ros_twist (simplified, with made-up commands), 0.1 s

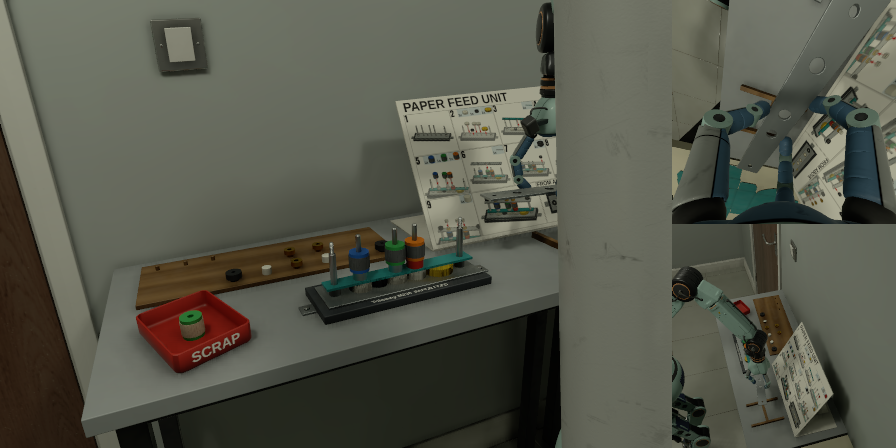R 402 -237 124, 0 -1 -100, 98 -17 0, 54, tips 0 -26 147, 34 21 146, -33 22 147. Base. Camera -199 371 357, 89 -31 -34, -36 -93 -7

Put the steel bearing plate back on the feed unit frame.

twist: {linear: {x: 0.003, y: 0.222, z: 0.025}, angular: {x: 0.07, y: 0.03, z: 0.13}}
gripper: {position: 0.040}
thumb: {thumb_x: 0.000, thumb_y: 0.000, thumb_z: 0.000}
index: {index_x: 0.000, index_y: 0.000, index_z: 0.000}
middle: {middle_x: 0.000, middle_y: 0.000, middle_z: 0.000}
cmd_vel: {linear: {x: 0.000, y: 0.000}, angular: {z: 0.00}}
